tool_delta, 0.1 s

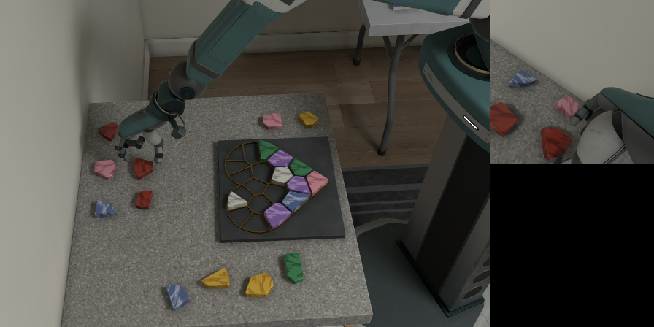R -223 1023 866, 0 100 -9, -100 1 9, 35, tips 15 12 124, 16 81 125, 6 44 74. Base. Camera 1063, 0 77 64, 100 0 0

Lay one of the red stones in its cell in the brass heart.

R500499501499500500501t500500500i500500500m500500500 B500500500
